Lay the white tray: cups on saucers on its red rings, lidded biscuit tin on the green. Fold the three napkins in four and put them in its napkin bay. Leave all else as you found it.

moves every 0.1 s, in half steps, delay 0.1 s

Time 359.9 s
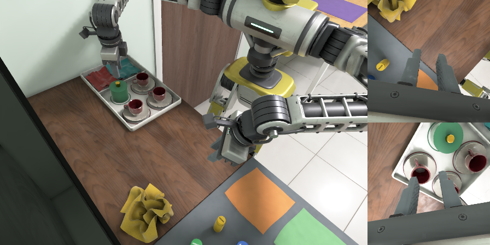C550 R451638423498599510498490599031e459586489 L526630337467592520528489595025e615573329

R540492417494470502500 L498500491497478490500
R540494417494470502500 L500500493497480492500
R540494417494470502500e499486430 L500500493497480492500
R539496420494470502500 L500500493498480491503e485480507
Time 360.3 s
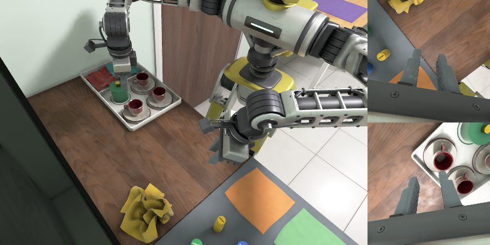C550 R460636404495600506475493597031e457585473 L525630335471595513511489599025e613570330

R538496421494470502500 L498500491498480491500
R539498422494470502500 L498500491497480492500
R538500425495472504500 L501502492497478490500
R535498428495474504500 L500500493497478490500
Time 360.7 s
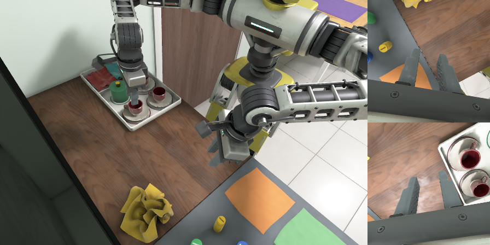C550 R469635387493600500453496588031e459583458 L525630334475597508495491599028e610566331

R533498432494474502500 L500500493497480492500
R533500434494476502500 L500500493497480492500
R531500436494478502500 L500500493498478491500
R529500440496478501500 L500500493498480491503
